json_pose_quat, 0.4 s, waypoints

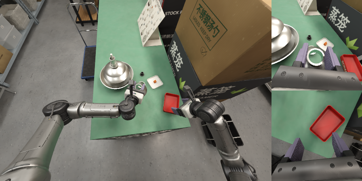R 404 -231 160, 36 30 -88, 64 -76 0, 74. L 501 4 189, 91 -26 -32, -28 -96 0, 43. Base. Camera 221 4 715, 43 3 -90, 6 -100 0
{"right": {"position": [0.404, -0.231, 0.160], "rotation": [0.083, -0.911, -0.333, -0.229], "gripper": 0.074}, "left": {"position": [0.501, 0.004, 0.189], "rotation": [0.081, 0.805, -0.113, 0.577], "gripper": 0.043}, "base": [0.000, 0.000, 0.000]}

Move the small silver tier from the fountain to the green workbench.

{"right": {"position": [0.404, -0.232, 0.160]}, "left": {"position": [0.461, -0.039, 0.090], "rotation": [0.081, 0.806, -0.113, 0.576], "gripper": 0.033}}
